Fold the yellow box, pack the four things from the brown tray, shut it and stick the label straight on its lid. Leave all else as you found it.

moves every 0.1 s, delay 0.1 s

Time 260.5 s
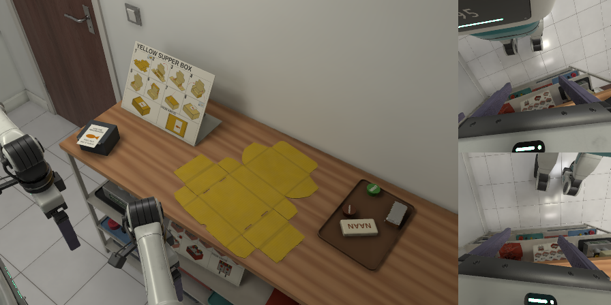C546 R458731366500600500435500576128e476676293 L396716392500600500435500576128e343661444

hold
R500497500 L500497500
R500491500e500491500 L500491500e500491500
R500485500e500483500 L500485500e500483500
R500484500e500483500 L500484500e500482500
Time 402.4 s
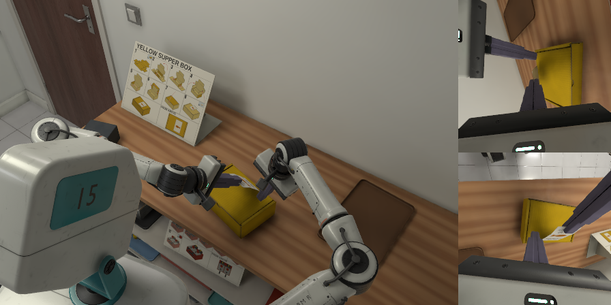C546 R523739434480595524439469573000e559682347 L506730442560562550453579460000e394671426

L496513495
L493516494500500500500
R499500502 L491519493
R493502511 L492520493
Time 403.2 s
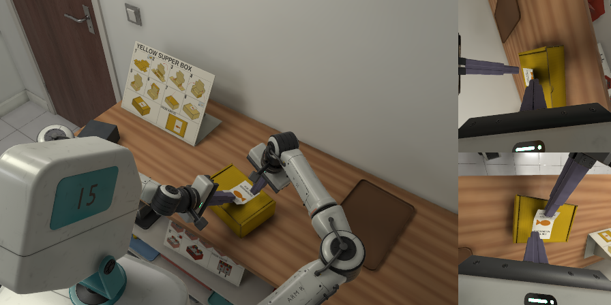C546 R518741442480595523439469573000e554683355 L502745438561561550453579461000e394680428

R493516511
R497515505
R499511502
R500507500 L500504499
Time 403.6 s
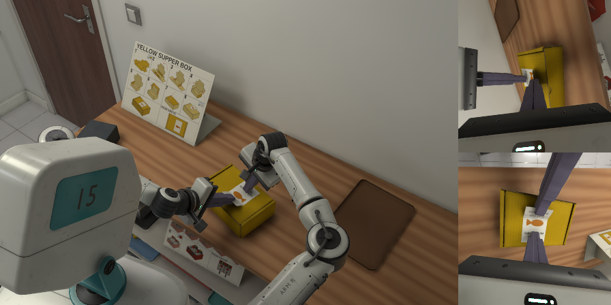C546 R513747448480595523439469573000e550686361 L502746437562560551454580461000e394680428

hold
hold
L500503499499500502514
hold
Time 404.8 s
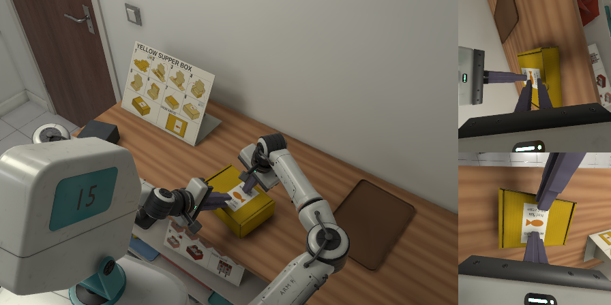C546 R513748448480595524439469573000e550687361 L498743434561561550453579461014e391678428

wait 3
L501501501
hold
L501501501
hold
hold
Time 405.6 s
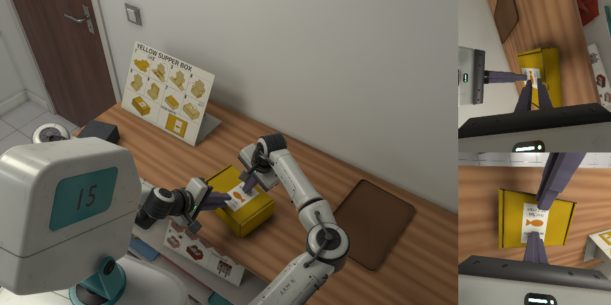C546 R513748448480595524439469573000e550687361 L498743434561561550453579461014e391678428

R500497498 L495495507498500503540
R496491495 L488489514495500506540
R488492490 L482482519493500509540
R483500486 L478478522491500511540
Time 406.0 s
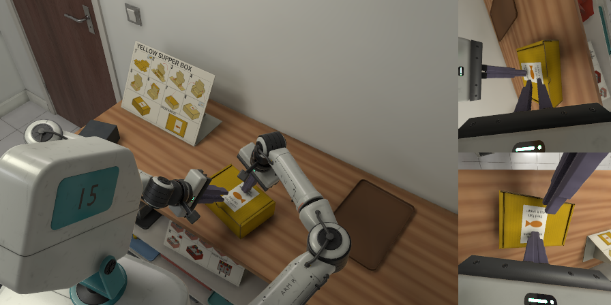C546 R512746447480595524439469573000e550686360 L494740438557568547448574457024e388675427

R488509490 L476477524490500511535
R496514497500499500500 L477478523491500511500
R500510500 L482483517493500509500
R500506499 L489490511495500506500
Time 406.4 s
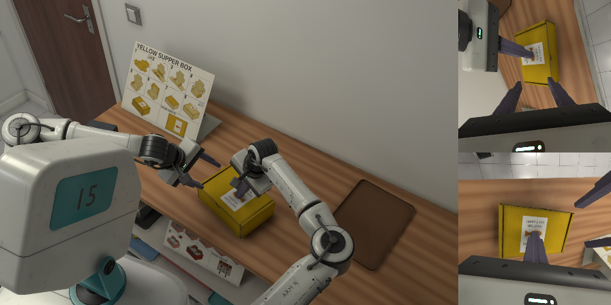C546 R507748443480595525439469573000e552686359 L484729448545581537437558448070e380667425

R499498498499500500500 L494496506497500503500
R495490495
R486491489e501490496 L500500500
R480499484
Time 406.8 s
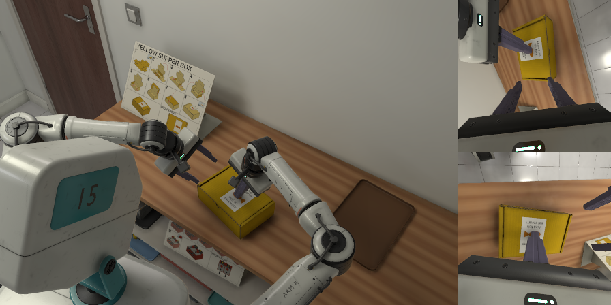C546 R506745442480595524439469573000e552685358 L482728450541585533435553446070e379666424

R487510488
R496515497
R500511500
hold
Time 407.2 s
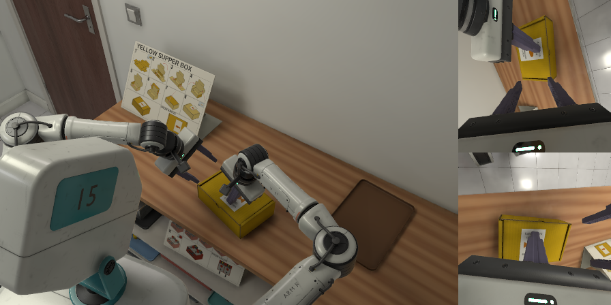C546 R501748438480595525439469573000e553684357 L482727450541585534435553446070e379666424

hold
R500498499
R500489499499500500540
R502480497500500500540
R506475493500500500540
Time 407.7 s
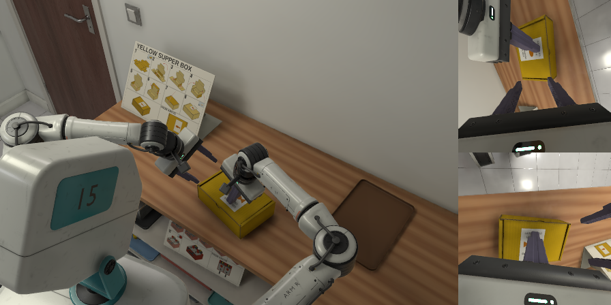C546 R501746438480595524439469573000e552683357 L482728450541585534435553446070e379666424

R513475485500500500540
R518474478500500500540
R520473475500500500530
R519474476
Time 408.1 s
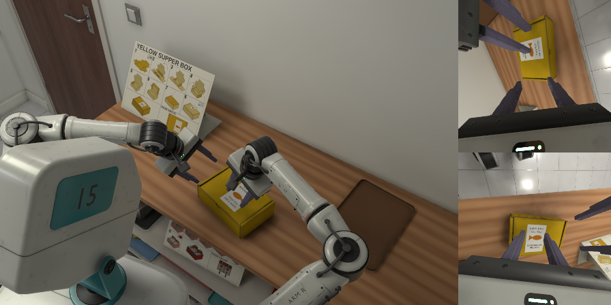C546 R506735432481595524439469573061e557679350 L482728450541585534435553446070e379666424

R515480481
R510487487
R506493494
R502498498
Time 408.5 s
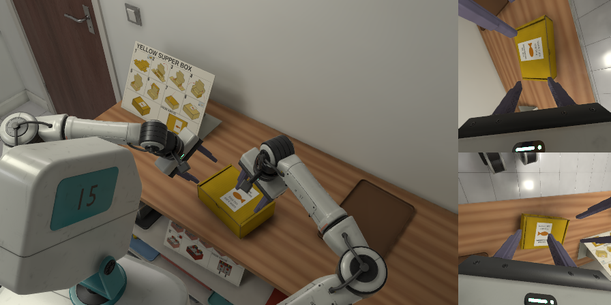C546 R513726423481595525439469573070e561677342 L482728450542585534435553446070e379666424

hold
R500500500
hold
hold
